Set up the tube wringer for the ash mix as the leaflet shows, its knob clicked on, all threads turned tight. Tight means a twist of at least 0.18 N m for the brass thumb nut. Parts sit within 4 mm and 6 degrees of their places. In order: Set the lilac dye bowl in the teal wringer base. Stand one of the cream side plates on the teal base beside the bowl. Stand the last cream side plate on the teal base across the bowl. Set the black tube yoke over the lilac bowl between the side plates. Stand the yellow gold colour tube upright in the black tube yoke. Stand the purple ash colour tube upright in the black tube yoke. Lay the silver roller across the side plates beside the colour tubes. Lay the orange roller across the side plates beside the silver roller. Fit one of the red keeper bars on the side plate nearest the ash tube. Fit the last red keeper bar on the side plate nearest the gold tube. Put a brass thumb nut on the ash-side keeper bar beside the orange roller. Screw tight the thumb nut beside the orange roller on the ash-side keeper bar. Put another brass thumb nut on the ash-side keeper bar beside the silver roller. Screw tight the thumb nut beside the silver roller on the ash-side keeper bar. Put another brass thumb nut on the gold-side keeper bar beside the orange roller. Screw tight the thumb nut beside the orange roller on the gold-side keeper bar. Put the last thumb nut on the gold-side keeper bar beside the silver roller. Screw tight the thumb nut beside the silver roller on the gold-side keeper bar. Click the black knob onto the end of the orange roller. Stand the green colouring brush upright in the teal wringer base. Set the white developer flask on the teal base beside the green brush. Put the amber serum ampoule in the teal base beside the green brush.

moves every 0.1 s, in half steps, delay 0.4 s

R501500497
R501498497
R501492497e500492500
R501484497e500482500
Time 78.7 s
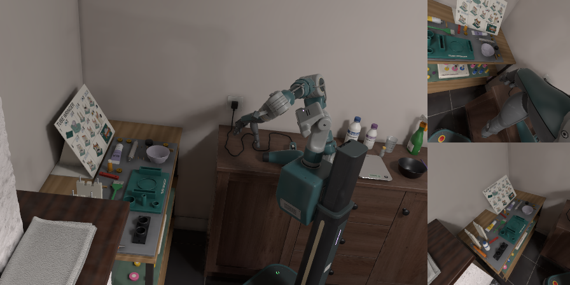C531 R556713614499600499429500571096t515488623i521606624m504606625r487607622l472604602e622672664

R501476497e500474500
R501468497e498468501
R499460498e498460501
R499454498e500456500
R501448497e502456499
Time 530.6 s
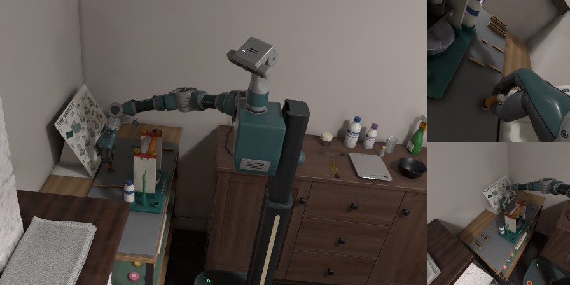C531 R411776651498600499473498404013t515532624i524560626m505560625r490540559l479540554e493709681

R524458468504474498500
R534434452504462500500
R540420442506454499500t501517494r499502499
R544410433505446497500e478456488
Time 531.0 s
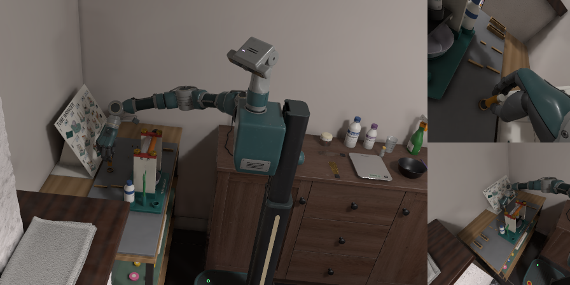C531 R411774651499600499473498404013t515532624i524560626m505560625r490541558l478541552e494708682

R548406426506442495500
R548404426506442495500
R550404426507442496500
R549404424506442495500
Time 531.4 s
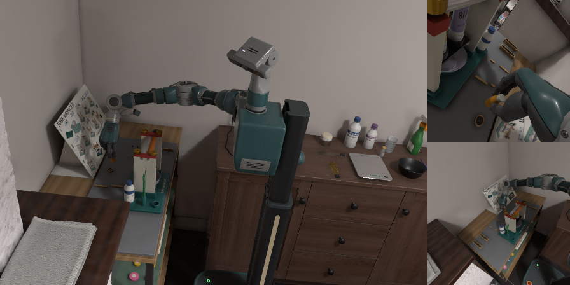C531 R417763642499600502497502400013t515532624i524560626m505560625r490542556l478542551e493703683

R547404420507440492500e457456441
R544408415507438487500e453450425
R543412413506436486500
R544418410507436483500
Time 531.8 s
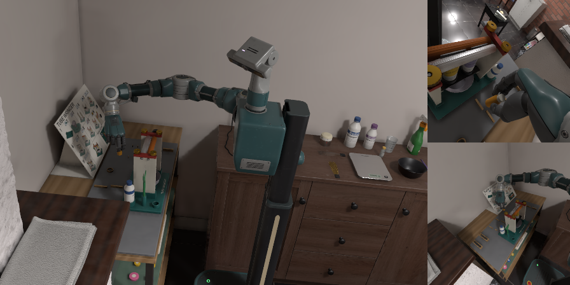C531 R426743628499600506538506408012t515532624i524560626m505560625r490543555l478542551e487694679

R545424412509434482500e465414390
R549440419508432485500e478394395
R553454431507432487500e495394402
R560480445506432486500e503416409
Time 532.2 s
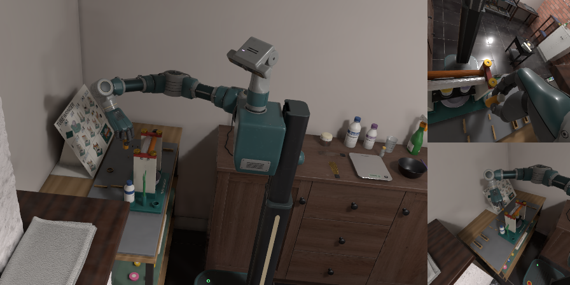C531 R437722609503599512579505439012t515532624i524560626m505560625r490543555l478542551e478684665

R562496458505432488500e510430423
R566516467504430491500e508462445
R568532475501430493500e502488463
R567552482498430492500e495510476
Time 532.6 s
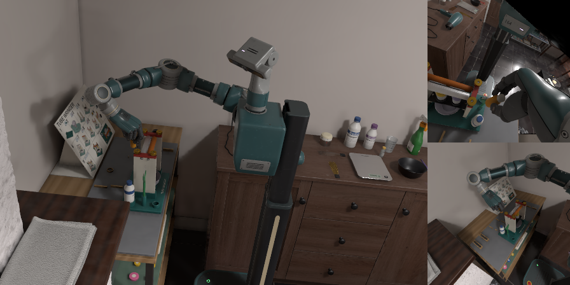C531 R447711593505598520599498484012t515532624i524560626m505560625r490543555l478542551e474665644

R561572487495432491500e491526482
R547596496491440491500t500517494m500492497e487544496
R532614506487450493500e485556505
R519622515483462493500e485562514
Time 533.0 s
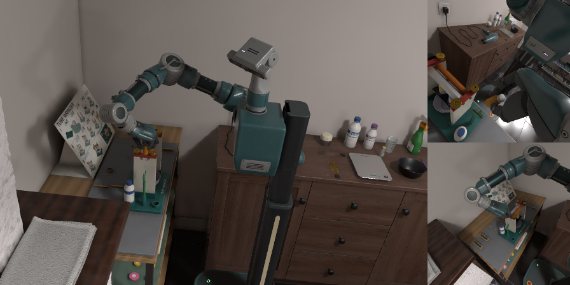C531 R460716587499597524594492534012t515532624i524560626m505560625r490543555l478542551e475655632

R511624517483468493500e487568518
R508618516483472493500e490566521
R508612516484476495500e493566517
R507596514487480496500e496554515
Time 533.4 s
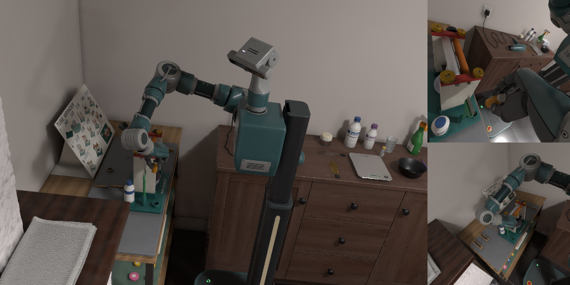C531 R468733586496598518574491567012t514532624i524560626m506560625r490543555l478542551e473663631

R507580510489484496500
R504560504495490498500
R503544501500496500500
R502524499e500528496
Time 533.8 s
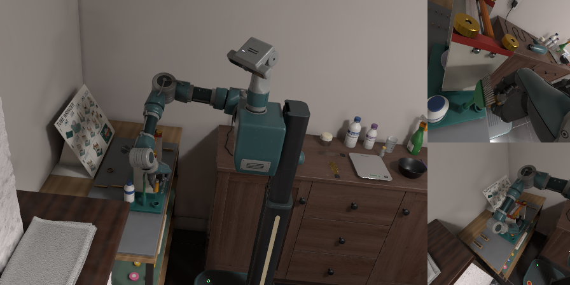C531 R470762590498600504556498583012t514532624i524560626m506560625r490543555l478542551e471677634

hold
Rt502516495
hold
hold
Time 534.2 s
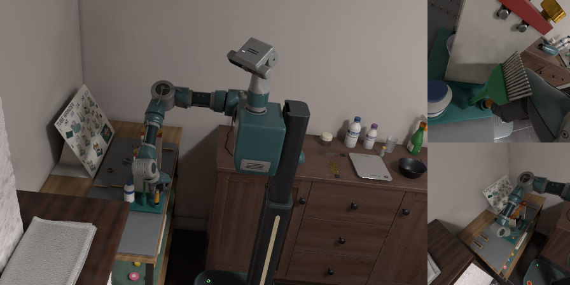C531 R471774591500600501551499586012t514532624i524560626m506560625r490543555l478542551e471685635

hold
R500500500
hold
hold
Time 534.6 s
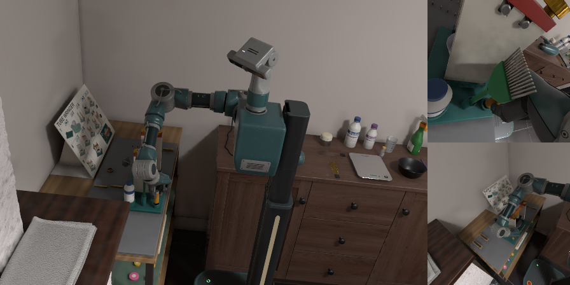C531 R471774591499600501551499586013t515532624i524560626m506560625r490543555l478542551e471687635

hold
R502500499
hold
R502504499
R502508499
R502512499
R502512499
R502510499
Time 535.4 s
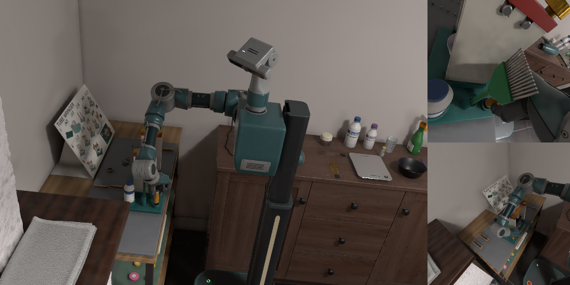C531 R470774591499600501551500586013t515532624i524560626m506560625r490543555l478542551e471687635

R502512499
R502512499
R504512498
R502510499
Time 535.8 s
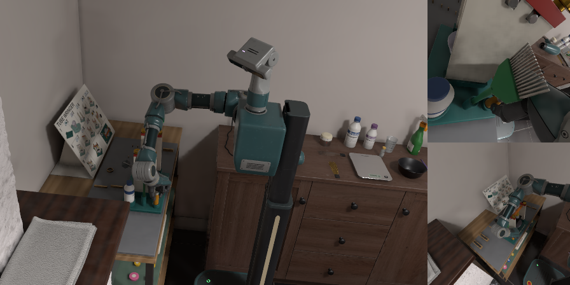C531 R470776591499600501551500586013t515532624i524560626m506560625r490543555l478542551e471688635

R502510499
R502506499
hold
R502500499
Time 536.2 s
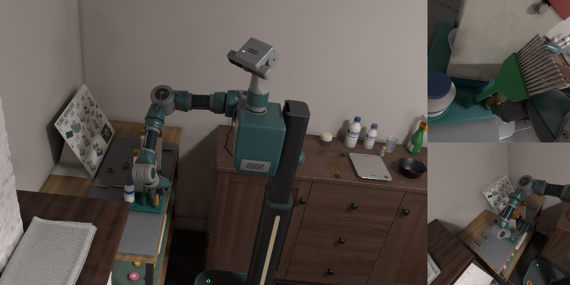C531 R470779591499600501551499586013t515532624i524560626m506560625r490543555l478542551e471690634

hold
hold
hold
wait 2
Rt501509498i499495499m500496499
